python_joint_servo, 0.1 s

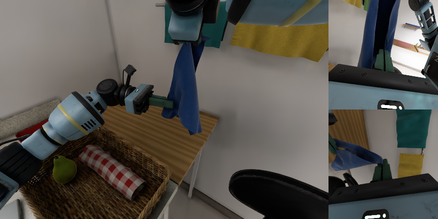R joints 145 5 -87 82 68 -99 -6, 556 5 1336, 80 -18 -57, 56 -12 82, 2. L joints 81 34 -49 82 143 -64 -70, 536 62 1156, -14 -99 0, -99 14 0, 2. Torso joints 458. Base. Head 10 35. Camera 169 15 1391, 81 14 -57, 17 -99 0
right.servo_j([2.525, 0.084, -1.512, 1.436, 1.184, -1.730, -0.105])
right.gripper.move(0.002)
left.servo_j([1.420, 0.586, -0.857, 1.435, 2.490, -1.125, -1.217])
left.gripper.move(0.002)
torso.move(0.458)
base.move(0.000, 0.000, 0.000)
head.move(0.173, 0.610)

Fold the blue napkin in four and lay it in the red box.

right.servo_j([2.521, 0.079, -1.515, 1.436, 1.184, -1.737, -0.095])
right.gripper.move(0.000)
left.servo_j([1.451, 0.616, -0.868, 1.447, 2.454, -1.121, -1.194])
left.gripper.move(0.000)
head.move(0.172, 0.607)
